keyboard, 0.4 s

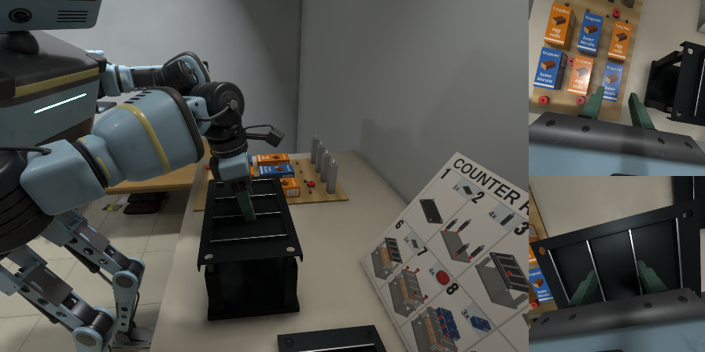R -39 321 469, 21 98 3, 10 0 -99, 69. L -128 305 723, 44 90 4, 9 0 -100, 44. Base. Camera 1307, -1 48 88, 100 2 0

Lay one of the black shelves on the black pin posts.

R> f8 e1 x10
